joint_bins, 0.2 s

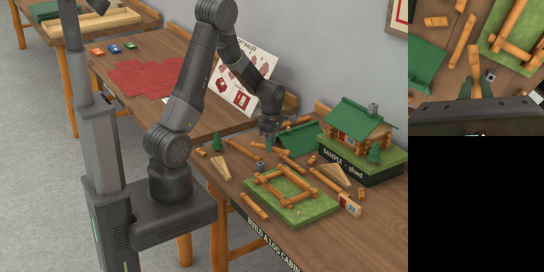R joints -13 38 103 0 39 70, 479 33 83, 0 1 -100, -84 -54 -1, 19. Torso joints 488. Base. Camera -432 -1228 1036, 39 77 -50, 88 -47 -4

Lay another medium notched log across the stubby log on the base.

141 122 140 126 122 49 1 128 128 128 128
